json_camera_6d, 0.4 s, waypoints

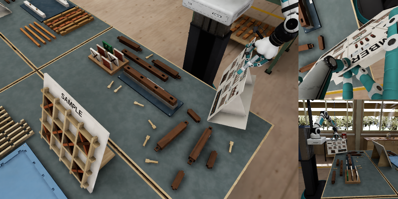R 479 -178 964, -29 43 85, 85 53 2, 0, tips 0 -7 146, 100 -33 140, 5 6 146, -6 6 147, -100 -33 140. Base. Camera 1007, -1 -59 -81
{"arm": {"position": [0.479, -0.178, 0.964], "rotation": [0.441, -0.729, 0.523, 0.847, 0.530, 0.024], "gripper": 0.000, "thumb": [0.000, -0.007, 0.146], "index": [0.100, -0.033, 0.140], "middle": [0.005, 0.006, 0.146], "ring": [-0.006, 0.006, 0.147], "little": [-0.100, -0.033, 0.140]}, "base": [0.000, 0.000, 0.000]}

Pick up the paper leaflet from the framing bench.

{"arm": {"position": [0.483, -0.169, 0.957], "rotation": [0.209, -0.794, 0.571, 0.923, 0.353, 0.153], "gripper": 0.008, "thumb": [0.000, 0.012, 0.132], "index": [0.100, -0.032, 0.140], "middle": [-0.006, -0.009, 0.133], "ring": [0.006, -0.010, 0.133], "little": [-0.100, -0.032, 0.140]}, "base": [0.001, 0.000, 0.000]}
